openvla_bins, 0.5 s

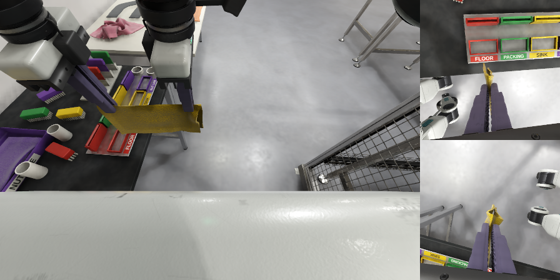R -53 -87 355, 0 41 91, 1 91 -41, 6. L -243 -83 352, 0 41 91, -1 -91 41, 5. Base. Head 0 60. Camera 465, 0 -50 -87

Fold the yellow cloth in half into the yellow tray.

128 128 128 128 128 128 14 128 128 128 128 128 128 8 130 128 137 128 128
